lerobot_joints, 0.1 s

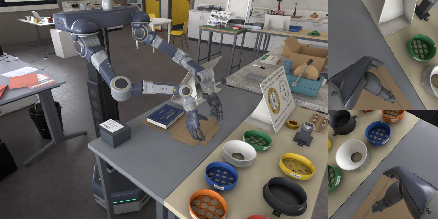R joints 6 61 -73 49 40 -64 135, 667 -15 78, 33 61 -72, 26 -79 -55, 96, tips 15 -11 123, 21 103 125, 4 105 125, -13 106 122, -28 103 103. L joints 26 59 -77 57 45 -62 124, 669 136 79, 33 -61 -72, -26 -79 56, 96, tips 15 11 123, 21 -104 125, 4 -105 125, -12 -106 122, -28 -102 104. Torso joints 705. Base. Camera 1012 -898 730, -48 72 -50, 83 56 1
{"right_j1.pos": 6.2, "right_j2.pos": 60.6, "right_j3.pos": -72.6, "right_j4.pos": 49.0, "right_j5.pos": 39.6, "right_j6.pos": -64.0, "right_j7.pos": 135.2, "right_grip.pos": 100, "right_thumb_x.pos": 14.9, "right_thumb_y.pos": -10.8, "right_thumb_z.pos": 123.2, "right_index_x.pos": 21.4, "right_index_y.pos": 103.1, "right_index_z.pos": 125.1, "right_middle_x.pos": 4.0, "right_middle_y.pos": 104.9, "right_middle_z.pos": 125.4, "right_ring_x.pos": -12.8, "right_ring_y.pos": 105.8, "right_ring_z.pos": 121.6, "right_little_x.pos": -28.4, "right_little_y.pos": 103.3, "right_little_z.pos": 102.9, "left_j1.pos": 25.6, "left_j2.pos": 59.5, "left_j3.pos": -77.0, "left_j4.pos": 57.3, "left_j5.pos": 44.5, "left_j6.pos": -61.7, "left_j7.pos": 123.6, "left_grip.pos": 100, "left_thumb_x.pos": 15.2, "left_thumb_y.pos": 10.9, "left_thumb_z.pos": 123.4, "left_index_x.pos": 21.2, "left_index_y.pos": -103.9, "left_index_z.pos": 124.9, "left_middle_x.pos": 3.9, "left_middle_y.pos": -105.2, "left_middle_z.pos": 125.4, "left_ring_x.pos": -12.5, "left_ring_y.pos": -105.8, "left_ring_z.pos": 121.7, "left_little_x.pos": -27.5, "left_little_y.pos": -101.7, "left_little_z.pos": 103.7, "t1.pos": 704.5, "forward.pos": 0.0, "left.pos": 0.0, "turn_left.pos": 0.0}

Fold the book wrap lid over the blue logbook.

{"right_j1.pos": 2.4, "right_j2.pos": 62.1, "right_j3.pos": -70.6, "right_j4.pos": 40.3, "right_j5.pos": 40.5, "right_j6.pos": -58.6, "right_j7.pos": 131.9, "right_grip.pos": 100, "right_thumb_x.pos": 14.9, "right_thumb_y.pos": -12.0, "right_thumb_z.pos": 122.8, "right_index_x.pos": 21.4, "right_index_y.pos": 105.4, "right_index_z.pos": 124.2, "right_middle_x.pos": 4.0, "right_middle_y.pos": 106.1, "right_middle_z.pos": 125.4, "right_ring_x.pos": -12.8, "right_ring_y.pos": 107.3, "right_ring_z.pos": 121.1, "right_little_x.pos": -28.4, "right_little_y.pos": 103.9, "right_little_z.pos": 102.6, "left_j1.pos": 21.5, "left_j2.pos": 60.8, "left_j3.pos": -75.1, "left_j4.pos": 49.4, "left_j5.pos": 45.9, "left_j6.pos": -56.9, "left_j7.pos": 120.7, "left_grip.pos": 100, "left_thumb_x.pos": 15.3, "left_thumb_y.pos": 12.1, "left_thumb_z.pos": 123.3, "left_index_x.pos": 21.2, "left_index_y.pos": -105.5, "left_index_z.pos": 124.3, "left_middle_x.pos": 3.9, "left_middle_y.pos": -106.2, "left_middle_z.pos": 125.4, "left_ring_x.pos": -12.4, "left_ring_y.pos": -106.7, "left_ring_z.pos": 121.7, "left_little_x.pos": -27.9, "left_little_y.pos": -104.0, "left_little_z.pos": 102.1, "t1.pos": 705.6, "forward.pos": -0.2, "left.pos": -0.1, "turn_left.pos": 0.0}
